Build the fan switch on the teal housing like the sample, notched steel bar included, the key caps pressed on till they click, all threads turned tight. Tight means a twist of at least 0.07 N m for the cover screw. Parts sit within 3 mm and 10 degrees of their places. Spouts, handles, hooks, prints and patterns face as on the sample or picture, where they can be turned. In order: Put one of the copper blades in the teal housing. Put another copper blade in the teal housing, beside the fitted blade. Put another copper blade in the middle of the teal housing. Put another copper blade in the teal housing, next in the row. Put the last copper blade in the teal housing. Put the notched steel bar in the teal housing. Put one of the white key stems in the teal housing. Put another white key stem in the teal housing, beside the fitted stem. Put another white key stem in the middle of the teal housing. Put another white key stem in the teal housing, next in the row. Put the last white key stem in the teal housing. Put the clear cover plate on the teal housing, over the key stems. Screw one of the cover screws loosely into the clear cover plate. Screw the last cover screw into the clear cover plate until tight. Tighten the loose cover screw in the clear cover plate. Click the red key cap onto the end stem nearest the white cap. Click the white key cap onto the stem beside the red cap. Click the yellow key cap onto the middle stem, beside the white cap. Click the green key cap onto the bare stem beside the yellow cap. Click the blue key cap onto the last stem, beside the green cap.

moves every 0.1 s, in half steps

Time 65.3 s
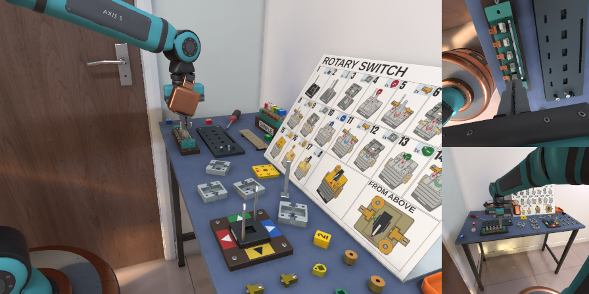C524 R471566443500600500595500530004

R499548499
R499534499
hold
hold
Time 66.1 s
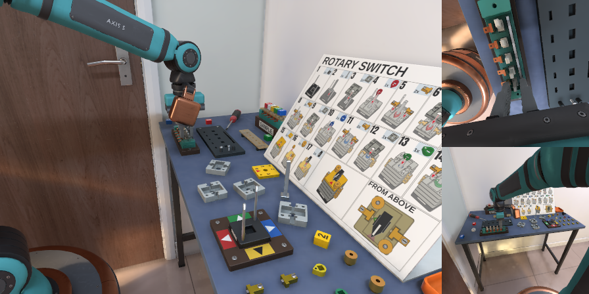C524 R471572443500600500595500530018

hold
R497498497
R499502499
R499508499
R499514499
R499516499
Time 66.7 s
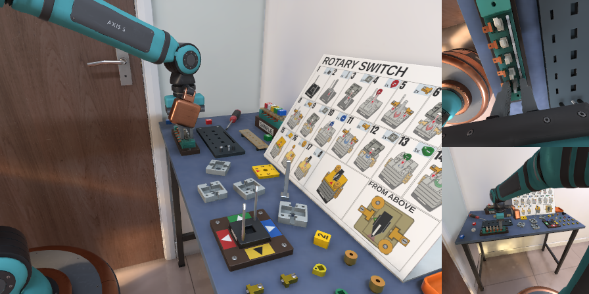C524 R471573443500600500595500530018

hold
R499510499
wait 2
R499470499
R503438500500500500531
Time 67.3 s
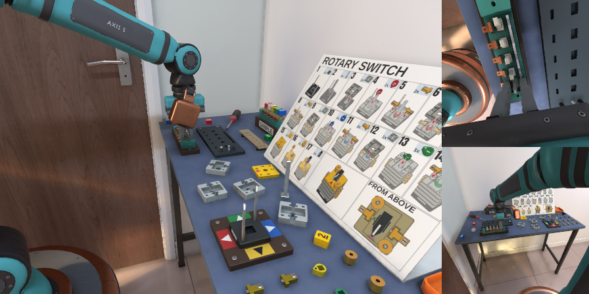C524 R471573443500600500595500530018

R531432510499500499500
R564454521496500498500
R596482533493500498500
R610496539
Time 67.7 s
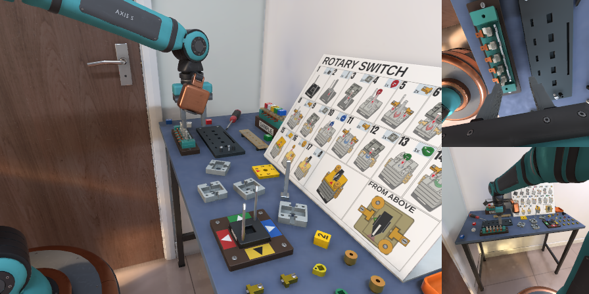C524 R480565446501600498595500530048

R614498541495500497500
R614498541495498497500
R617496541495498497500
R617498541495500497500
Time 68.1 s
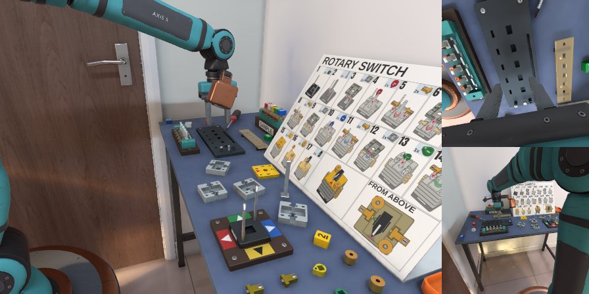C524 R498565453502600495595500531048

R615498539495500497500
R611500538495500497500
R592506531495500497500
R568512522
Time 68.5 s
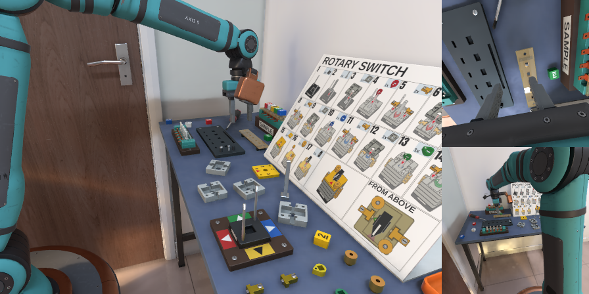C524 R517565459503600491595500531048

R538510512
R518504505499500499500
hold
hold
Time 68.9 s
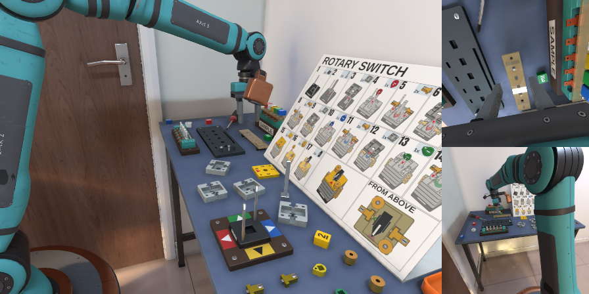C524 R522567461503599490595500531048

hold
hold
R499534499
R499566499
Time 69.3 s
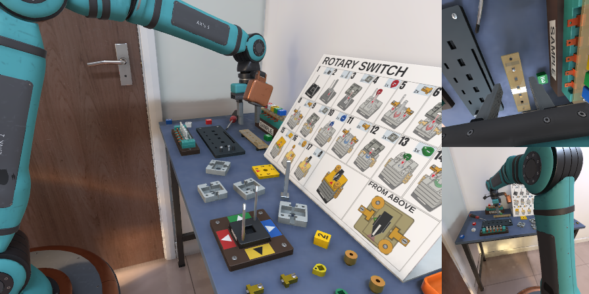C524 R522569461503599490595500531048

R499570499
R499548499
R497522497
hold
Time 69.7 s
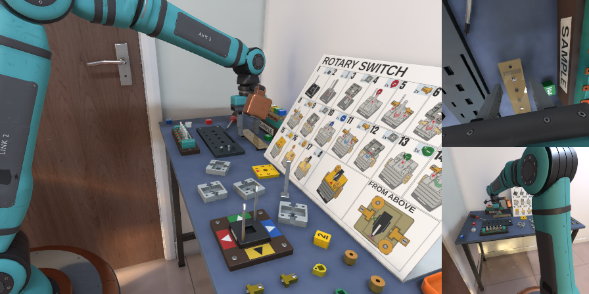C524 R522578461503599490595500531048

hold
hold
R499498499500500500482
hold
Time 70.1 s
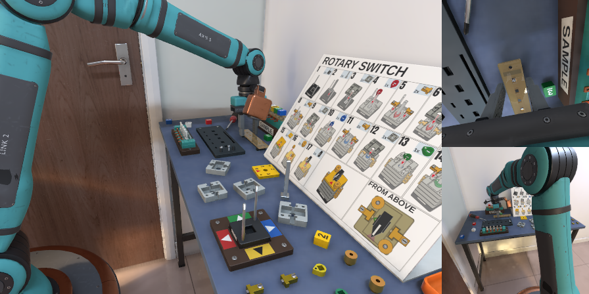C524 R522578461503599490595500531035

hold
hold
R499486499
R499464499500500500494
R487438498
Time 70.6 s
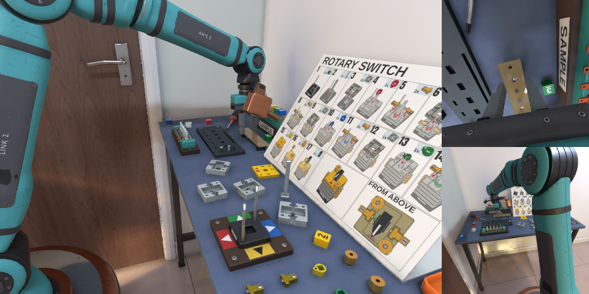C524 R522576461503599490595500531035

R463420498
R432424499
R398448500
R375474501
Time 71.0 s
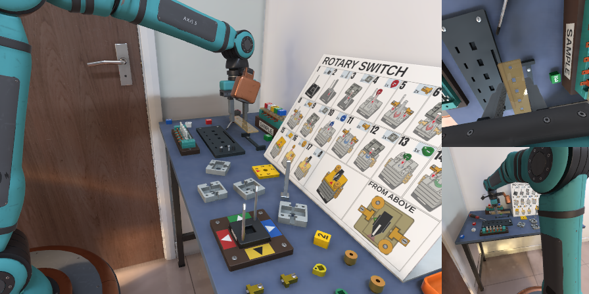C524 R511565462504599490595500531035

R362490502
R358496503
R358496503
R358496503
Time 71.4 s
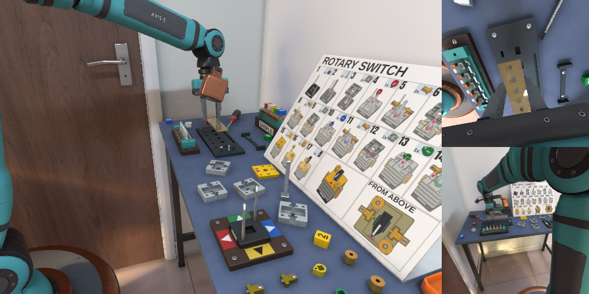C524 R488565462504599490595500531035

R358498503
R371500502
R397504501
R431504500
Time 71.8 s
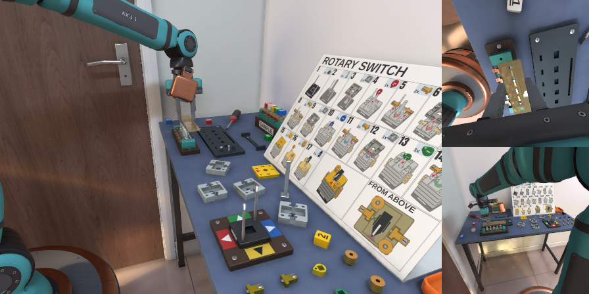C524 R468565463504599490595500531035

R462502499
hold
hold
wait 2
R499506499
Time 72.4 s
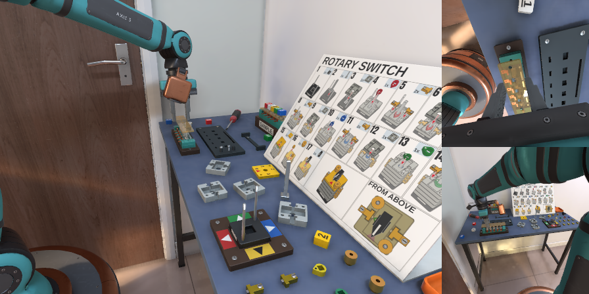C524 R465566463503599490595500531035

R499514499
R499524499
R499528499
R499532499
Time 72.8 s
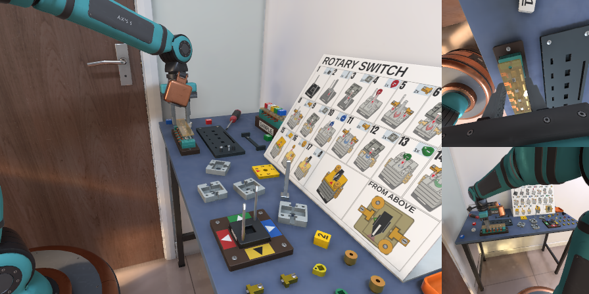C524 R465569463503599490595500531035

R499532499
R499522499
hold
hold
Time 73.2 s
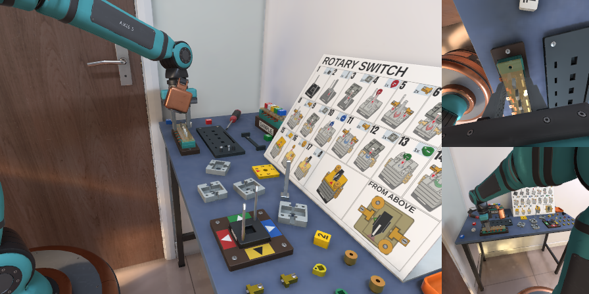C524 R465573463503599490595500531035

hold
R500502497500502500510
hold
hold
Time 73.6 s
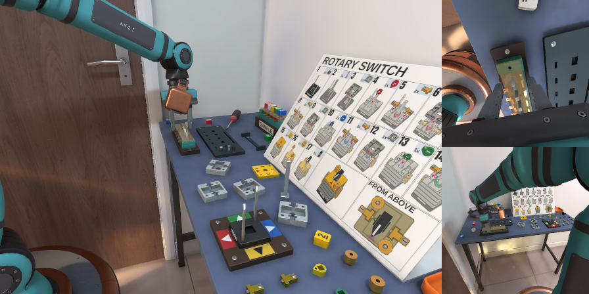C524 R465574463503599490595500530045

hold
R497478497
R499448499
R499436499500484500500
R499450499498456504500
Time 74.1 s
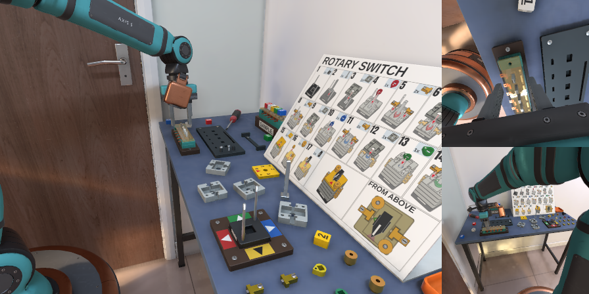C524 R465568463503599490595500532045

R497476497498422507500
R499490499497396511500
R499496499497380511500
R499496499495372512500
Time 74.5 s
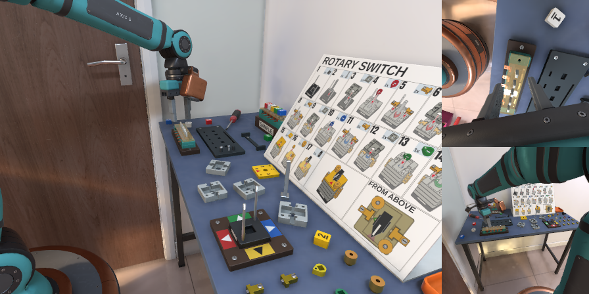C524 R465565463503599490567506574045

R499496499496370514500
R499496499496368514500
R499498499496368514500
R497498497498368513500
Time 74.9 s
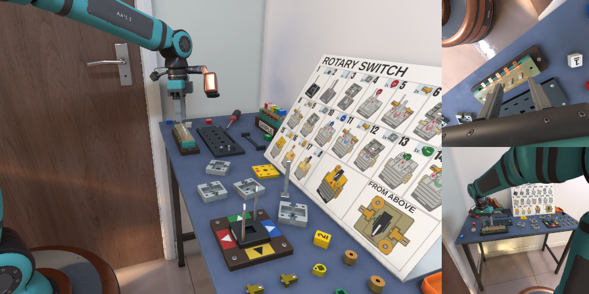C524 R465565463503599489499511599045

R497498497498370513500
R497496497496370514500
R499496499496370514500
R499498499496368514500
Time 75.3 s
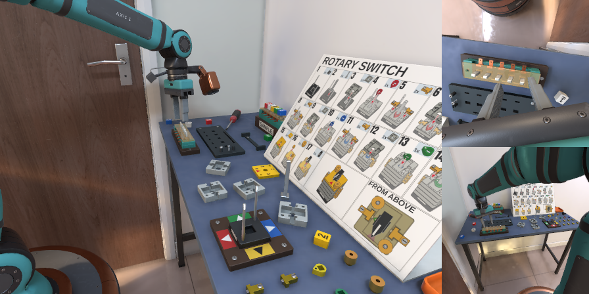C524 R465565463503599489431510572045

R499498499496368514500
R500498497496368514500
R500496497496372514500
R500496497498380513500
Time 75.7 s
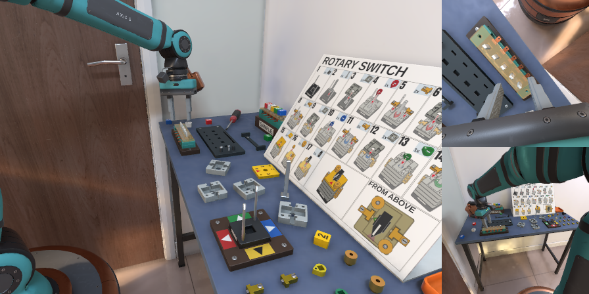C524 R465565463503599489400504506045

R511498485498396510473
R532498464501416507500
R556498442504434504500
R569496428505444503500
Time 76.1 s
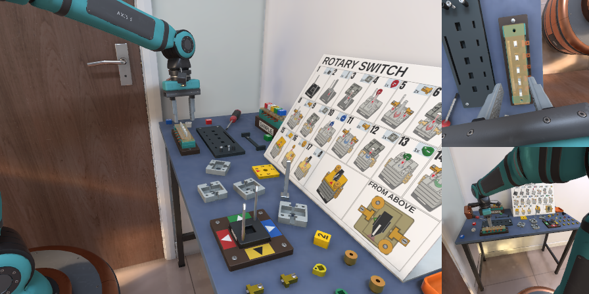C524 R469565459503600491411499455045

R577498421505448503500
R579498417504450502500
R579498417503450503500
R579498417503450503500
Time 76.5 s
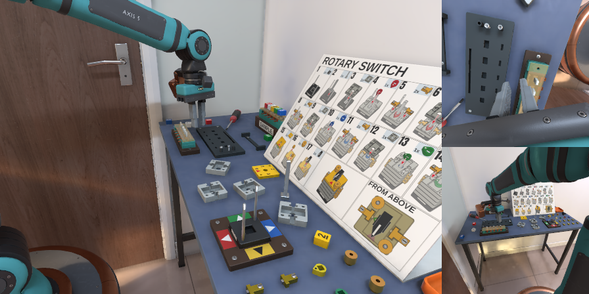C524 R482565446503600496427499431018

R577500418504450504500
R577506418504450504500
R565516429504450504500
R546526449503450503500
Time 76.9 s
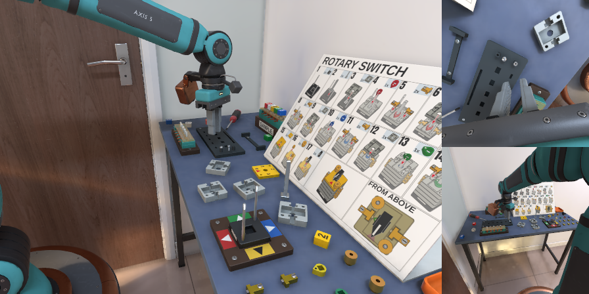C524 R495566433501600499450500413018

R526528469503458503500
hold
R503508495
hold
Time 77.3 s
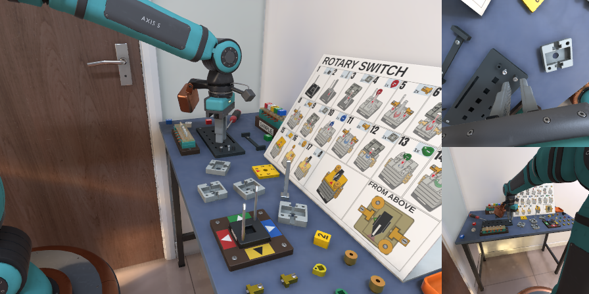C524 R498570429500600500466500406018

hold
hold
R499514499
R499528499
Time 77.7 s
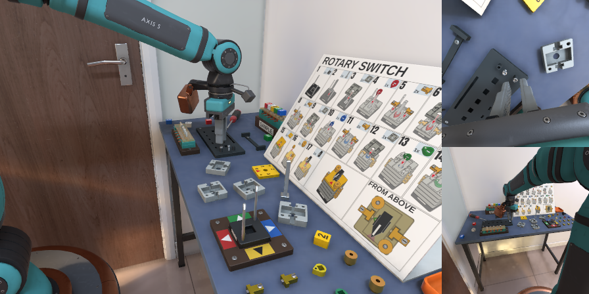C524 R498571429500600500467500406018

R499534499
R499526499
R499516499
hold
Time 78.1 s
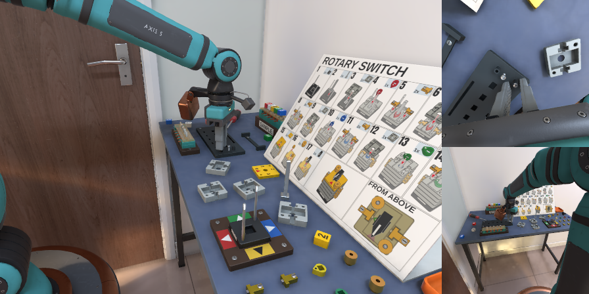C524 R498576429500600500466500406018

hold
hold
R499498499500500500482
hold
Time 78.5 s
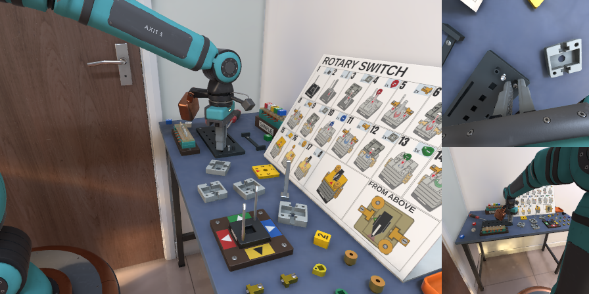C524 R498576429500600500466500406012

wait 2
R497486500
R497462500
R491444508500492500500
R479428521500478500500
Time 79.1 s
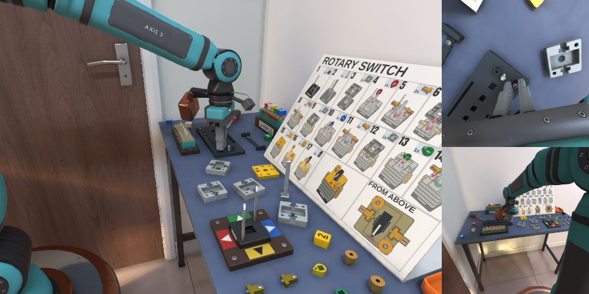C524 R498576429500600499468499405012

R462420542500464500500
R495494497500500500500 B500500500
R498498494504512502500
R515544481
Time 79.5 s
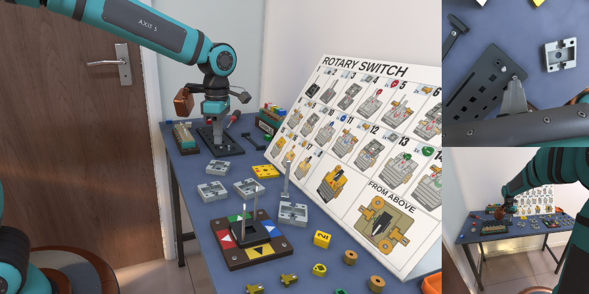C524 R497574430501600498471499404000

hold
hold
R500496497500500500500
R500488497500500500518
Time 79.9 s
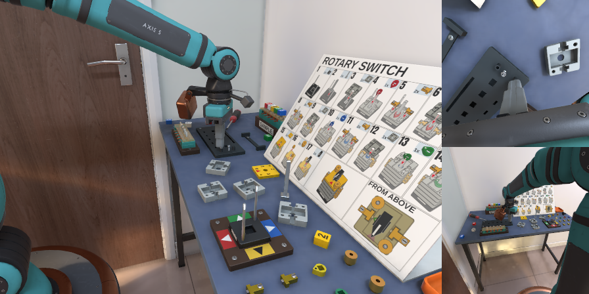C524 R498575430500600499470499405000

R503478495
R503470495503500500500
R502476496
hold
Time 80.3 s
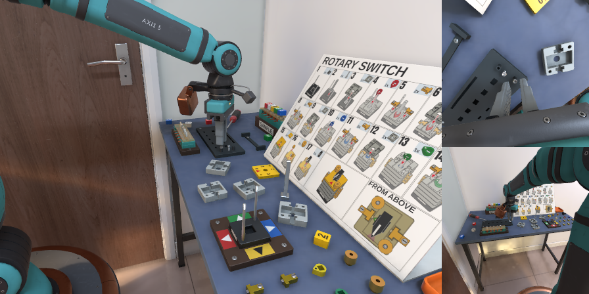C524 R498571429500600500470500405018

hold
R499496499
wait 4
R499510499
R499522501
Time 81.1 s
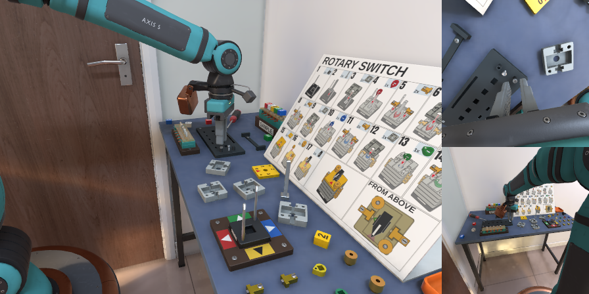C524 R498571429500600500470500405018

R499526501
R497522500
R497514500
hold
